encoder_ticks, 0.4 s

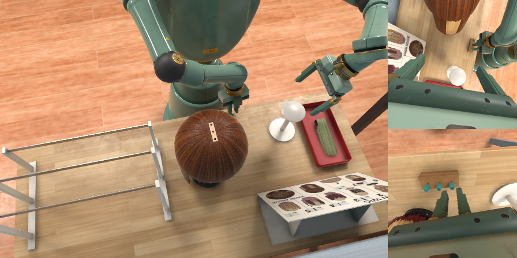R joints 87 -7 -127 96 -137 69 -92, 348 57 87, 20 4 -98, -18 98 1, 19. L joints 93 52 -73 93 142 -101 -17, 504 207 406, 0 -50 -87, -100 0 -1, 110. Torso joints 361. Base. Camera 920 -231 1205, -42 9 -90, 20 98 0
3041,1973,608,3135,494,2828,998,19,3102,2637,1213,3104,3665,895,1859,110,361,0,0,2048

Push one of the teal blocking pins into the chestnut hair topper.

2999,1963,586,3089,478,2804,1000,19,3103,2637,1213,3104,3665,895,1859,110,361,0,0,2048
